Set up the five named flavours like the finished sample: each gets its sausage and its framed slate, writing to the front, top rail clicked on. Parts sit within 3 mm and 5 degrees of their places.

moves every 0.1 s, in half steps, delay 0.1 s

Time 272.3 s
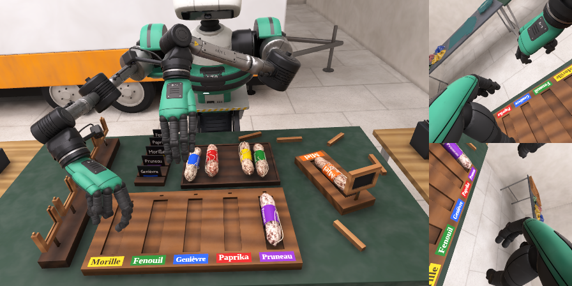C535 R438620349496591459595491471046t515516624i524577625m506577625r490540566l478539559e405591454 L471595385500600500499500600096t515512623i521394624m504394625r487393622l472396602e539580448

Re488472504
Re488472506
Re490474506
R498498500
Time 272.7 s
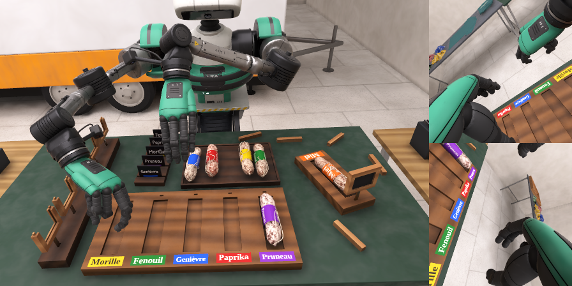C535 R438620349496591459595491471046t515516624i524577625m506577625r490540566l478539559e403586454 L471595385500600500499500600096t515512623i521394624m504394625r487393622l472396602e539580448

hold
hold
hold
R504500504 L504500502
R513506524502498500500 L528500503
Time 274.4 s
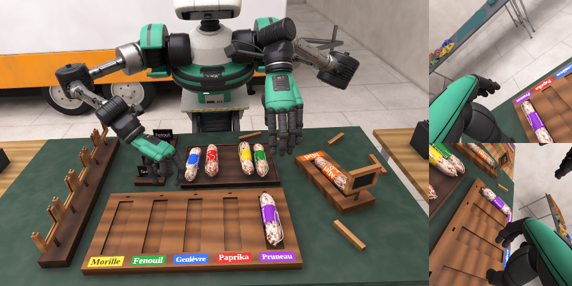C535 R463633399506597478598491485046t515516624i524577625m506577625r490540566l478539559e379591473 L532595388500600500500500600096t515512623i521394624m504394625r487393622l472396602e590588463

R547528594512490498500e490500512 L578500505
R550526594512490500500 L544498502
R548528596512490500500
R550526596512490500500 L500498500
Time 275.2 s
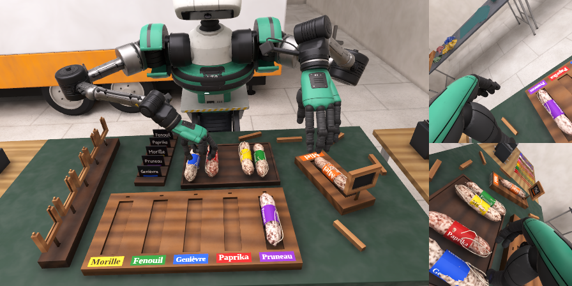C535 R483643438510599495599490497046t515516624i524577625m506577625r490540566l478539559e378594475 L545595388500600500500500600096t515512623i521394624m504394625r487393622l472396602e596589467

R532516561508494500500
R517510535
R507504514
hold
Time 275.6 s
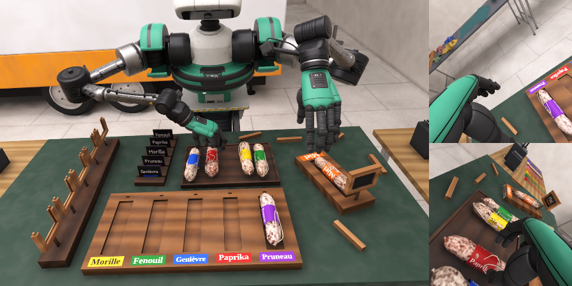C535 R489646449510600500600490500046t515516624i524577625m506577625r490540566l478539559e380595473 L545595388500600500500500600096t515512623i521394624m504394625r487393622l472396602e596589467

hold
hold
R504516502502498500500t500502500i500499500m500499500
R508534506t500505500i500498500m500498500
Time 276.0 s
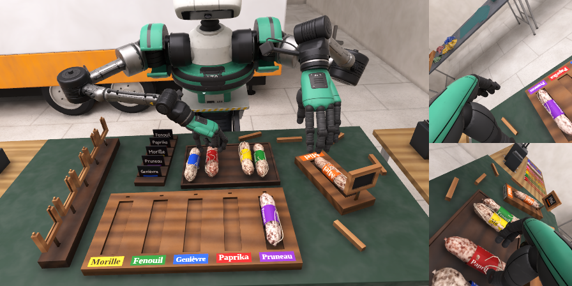C535 R489647449510600500600490500046t515516624i524577625m506577625r490540566l478539559e380595473 L545595389500600500500500600096t515512623i521394624m504394625r487393622l472396602e596589467

R506544506t500502500i500499500m500499500
R502542502
R500538500
R500530500
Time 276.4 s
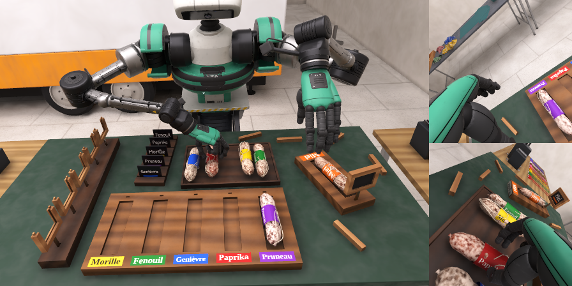C535 R490655450510599501599490501043t515518624i524576625m506576625r490540566l478539559e381599472 L545595388500600500500500600096t515512623i521394624m504394625r487393622l472396602e596589467

R500518500
hold
hold
Rt500503500i500498500m500498500
R500500500t500505500i500495500m500496500
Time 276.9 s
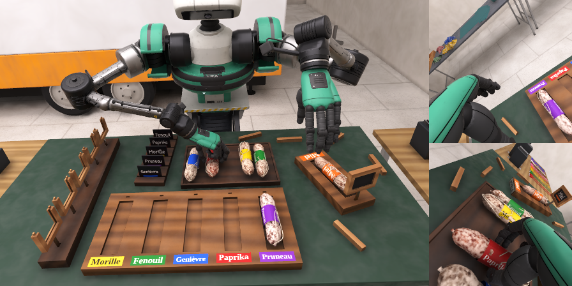C535 R490658450510599501599490501042t515518624i524575625m506575625r490540566l478539559e381600472 L545595388500600500500500600096t515512623i521394624m504394625r487393622l472396602e596589467

Rt500501500m500496500
Rt500499500i500495500m500496500
Ri499500500m500496500
Ri500501500m500496500
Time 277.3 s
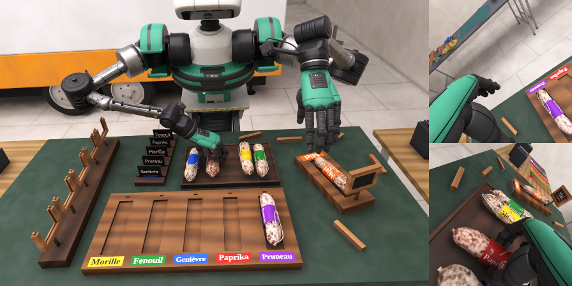C535 R490658450510599501599490501037t515518625i524571625m506571625r490540566l478539559e382600472 L545595388500600500500500600096t515512623i521394624m504394625r487393622l472396602e596589467

Rt500504500i500498500m500499500
Rt500511498i500494499m500497499r500501498l501500499
Rt501517497i499492499m500494498r500500497l501500497
Rt501517496i499492498m500492497r500500497
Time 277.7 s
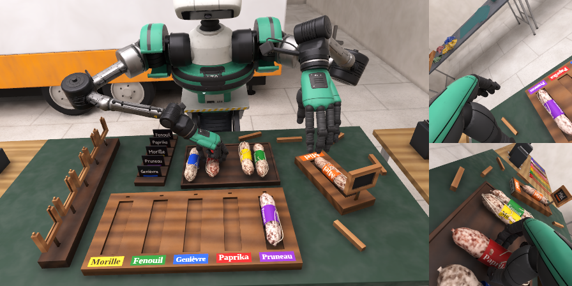C535 R490658450510599501599490501034t515521624i524570625m506570625r490540564l479539558e382600472 L545595388500600500500500600096t515512623i521394624m504394625r487393622l472396602e596589467

Rt501518496i499490498m500490497r500500497l501500497
Rr500500497
Rr500500497l500500498
Rm499491497r500500497l500500498
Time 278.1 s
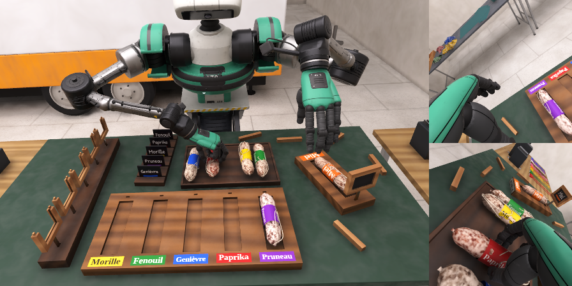C535 R490658450510599501599490501033t515521624i524569625m507570625r490540561l479539555e382600472 L545595388500600500500500600096t515512623i521394624m504394625r487393622l472396602e596589467

hold
Rr500501497l500501498
R500486500
R500462500
R503440486r500501499l500501499e502472490
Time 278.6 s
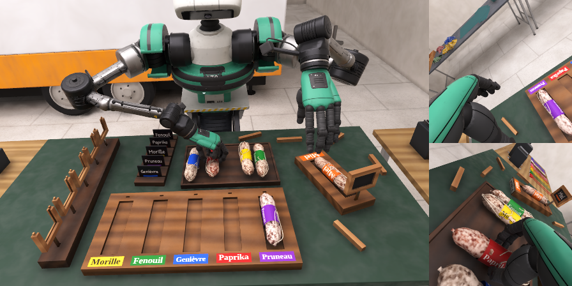C535 R490656450510599501599490501033t515521624i524569625m506570625r490541557l478540552e381599472 L545595388500600500500500600096t515512623i521394624m504394625r487393622l472396602e596589467

R509432460
R513444429
R519466405r500501499l500501499
R520484393
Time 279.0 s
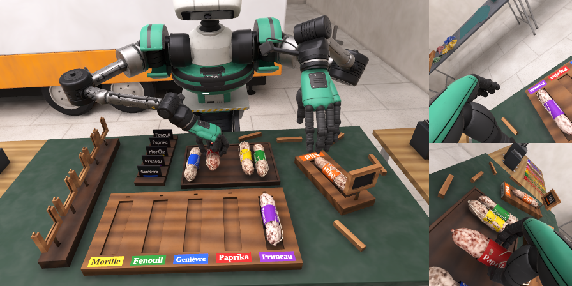C535 R491645440510600501600490501033t515521624i524569625m506570625r490542557l478541551e386595467 L545595389500600500500500600096t515512623i521394624m504394625r487393622l472396602e596589467

R520494389500502500500e554502456
R520496391e558500458
R520496391e563502460
R520496391e569504461
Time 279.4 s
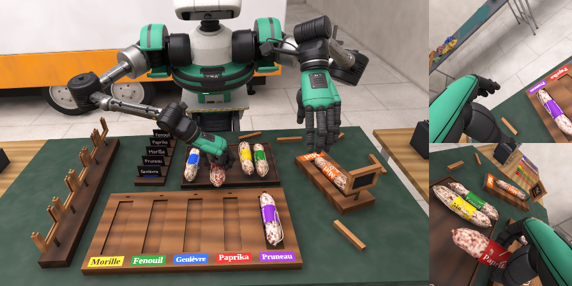C535 R496644418510600501600490500033t515521624i524569625m506570625r490542556l478542551e398596458 L545595388500600500500500600096t515512623i521394624m504394625r487393622l472396602e596589467

R520496389e577504461
R520498389e585502465
R520506389e597504466
R518516401498502500500e599504474
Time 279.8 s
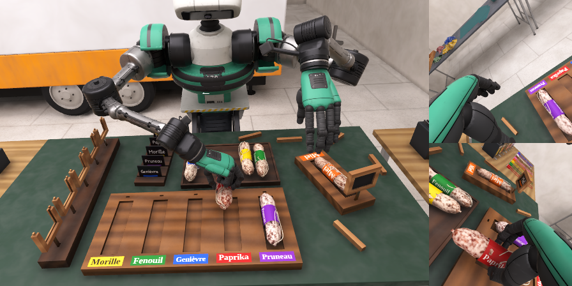C535 R500645396510600501600490500033t515521624i524569625m506570625r490542556l478542551e415597451 L545595388500600500500500600096t515512623i521394624m504394625r487393622l472396602e596589467

R515522421e591504483
R510518450e568502492
R503510476e534500497
hold
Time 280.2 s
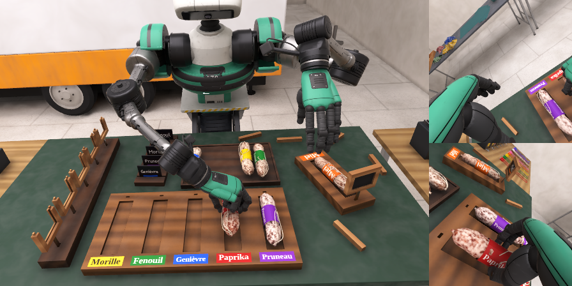C535 R503649382510600501600490499033t515521624i524569625m506570625r490542556l478542551e429597448 L546595388500600500500500600096t515512623i521394624m504394625r487393622l472396602e596589467

hold
hold
R502514500502500500500
R504528502504498500500
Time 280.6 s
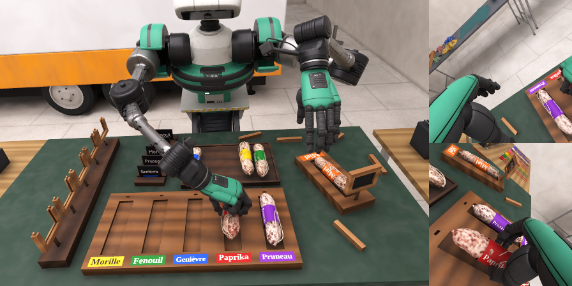C535 R502649381509600501600491499033t515521624i524569625m506570625r490542556l478542551e430598448 L545595388500600500500500600096t515512623i521394624m504394625r487393622l472396602e596589467

R504536502
R502530500
R502522500
R500514502t501513497i499493498m500494498
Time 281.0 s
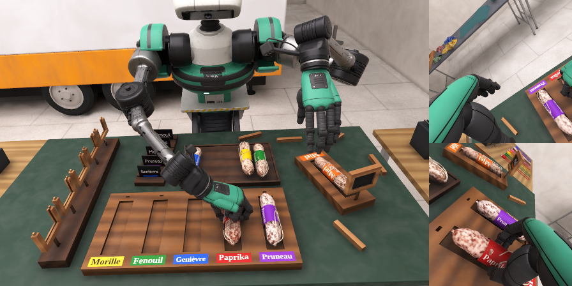C535 R503656382510600503600490500033t515521624i524569625m506570625r490542556l478542551e433601449 L545595388500600500500500600096t515512623i521394624m504394625r487393622l472396602e596589467

Rt500505499i500498499m500498499
Rt500499500i500501500m500501500
Rt500499500i500501500m500501500
Rt500498500i500502500m500502500
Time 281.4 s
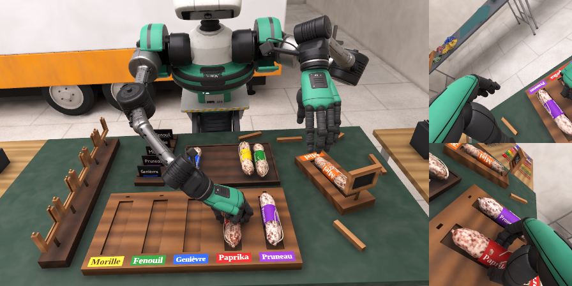C535 R503657382510600502600490500036t515520624i524571625m506571625r490542556l478542551e433601449 L545595388500600500500500600096t515512623i521394624m504394625r487393622l472396602e596589467

Rt500498500
Rt500497500i500503500m500503500
R500502500t500496500
Rt500496500
Rt500496500
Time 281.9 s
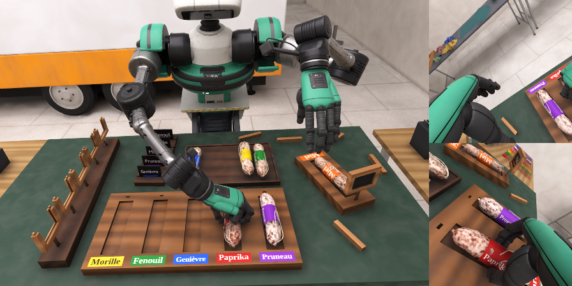C535 R503657382509600502600491500042t515517624i524574625m506575625r490542556l478542551e433601449 L545595389500600500500500600096t515512623i521394624m504394625r487393622l472396602e596589467

hold
Rt500496500
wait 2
R498476500t500496501i500503500m500502500r500500503l501498503
R496450504m500503500r500499503l500499503
R487428526500502498500t500501500m500502500r500498507l501498506
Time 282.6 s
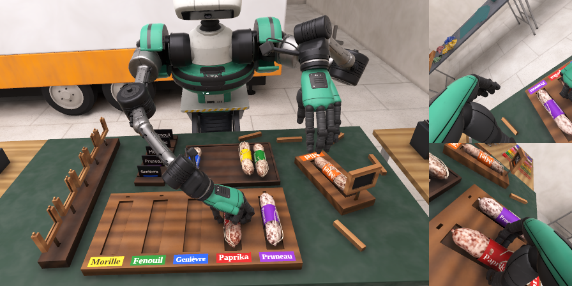C535 R503655382509600502600491500048t515513624i524576625m506576625r490542557l478541552e432599448 L545596388500600500500500600096t515512623i521394624m504394625r487393622l472396602e596589467

R476428553500504500500t500504500r500500504l500499504e398472510
R463448579500506500500r500500503l500500503e377478523
R456472596500506500500r500500502l500500502e375488537
R452492606500506500500e382498546
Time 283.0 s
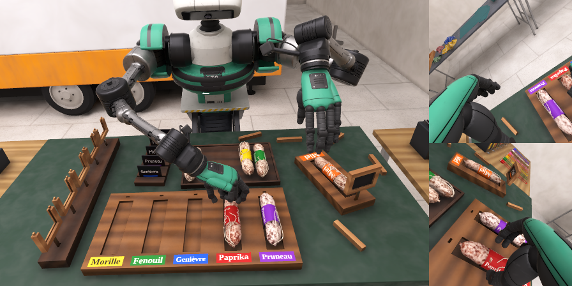C535 R498643393509600501600491497047t515516625i524577625m506577625r490541563l478540557e409595452 L545595388500600500500500600096t515512623i521394624m504394625r487393622l472396602e596589467

R452500606500506500500r500500502e394496552
R452502606r500500502l501500501e404494558
R452502606502504498500e412494563
R452502606500506500500e418494567
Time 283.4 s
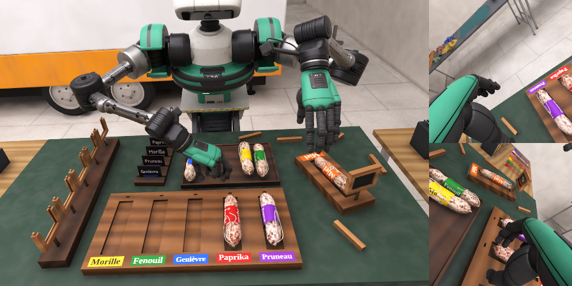C535 R488642413510600500599490494046t515516625i524577625m506577625r490541565l479540559e389594464 L545595388500600500500500600096t515512623i521394624m504394625r487393622l472396602e596589467

R452504604500506500500l500499501e425492571
R452508604500506500500
R454512600
R461516585502504500500
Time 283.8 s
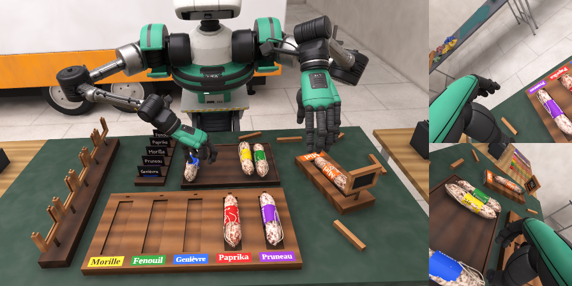C535 R478643434510599498599490489046t515516625i524577625m506577625r490541566l479539560e375593479 L545595388500600500500500600096t515512623i521394624m504394625r487393622l472396602e596589467

R470518565502504500500
R483514537
hold
hold
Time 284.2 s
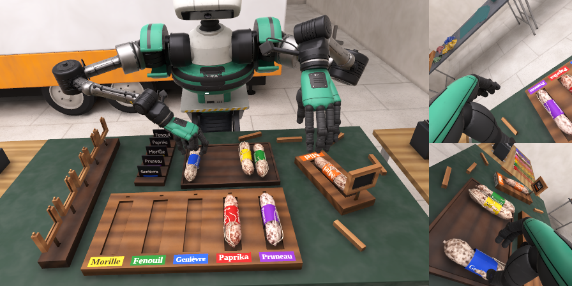C535 R473645446510599498599490487046t515516625i524577625m506577625r490541566l479539560e370593487 L545595389500600500500500600096t515512623i521394624m504394625r487393622l472396602e596589467

R500500500
hold
R498508500500498500500t500503500i500499500m500499500
R498528498500496502500t500508499i499496500m500496500r500500499l500501498
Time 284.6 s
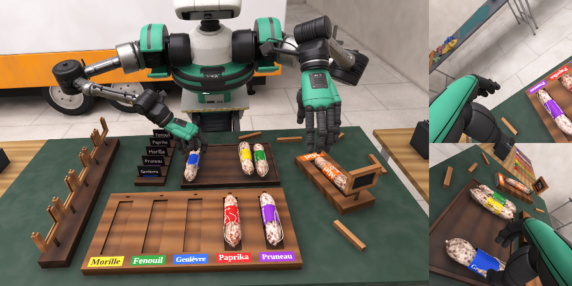C535 R473645446510599499599490487046t515516625i524577625m506577625r490541566l479539560e370593487 L545595388500600500500500600096t515512623i521394624m504394625r487393622l472396602e596589467

R498542498t500503500i500498500m500499500r499500500l500500499
R500546498500498500500t500499500i501500500
R498542498i500501500l500500501
R500536500i500501500r500500501
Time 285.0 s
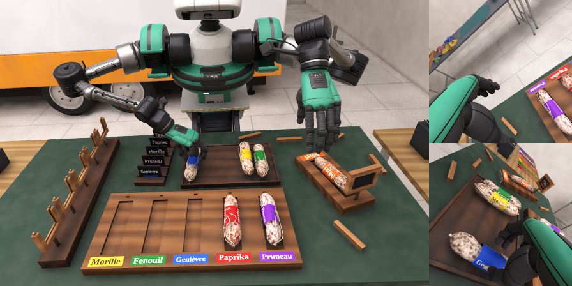C535 R473653445510600499599490489041t515519624i524575625m506576625r490541565l478539559e371596486 L545595388500600500500500600096t515512623i521394624m504394625r487393622l472396602e596589467

R500526502
hold
hold
hold
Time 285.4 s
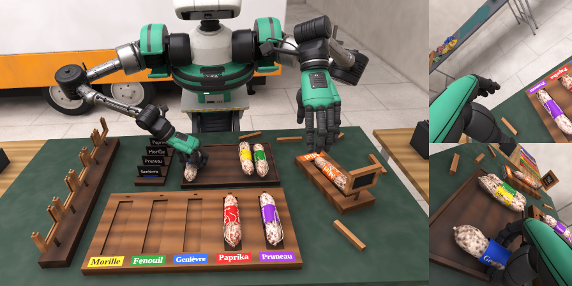C535 R473658445510600499599490489043t515518624i524576625m506576625r490541566l478539560e372597486 L545595388500600500500500600096t515512623i521394624m504394625r487393622l472396602e596589467

Rt500505500i500495500m500495500
R500500500
Rt500505500i500495500m500495500
Rt500499500i500495500m500499500
Rt500506499i499497499m500497499r500500499l501500499
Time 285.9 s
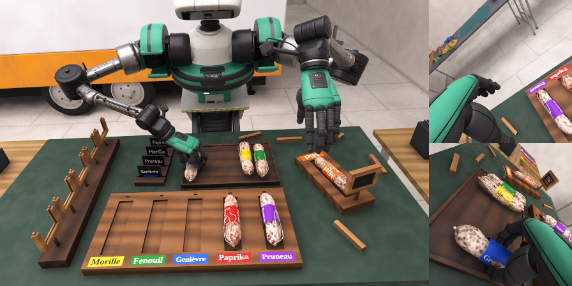C535 R473658445510600499599490489036t515520625i524571626m506572625r490541566l478539560e372597486 L545595389500600500500500600096t515512623i521394624m504394625r487393622l472396602e596589467

Rt501513497i499495499m500494498r500500497l501500497
Rt501520495i499493498m500492497
Rt501518496r500500497l501500497
Rt501518496i499491498m499492498r500500497
Rl501500498
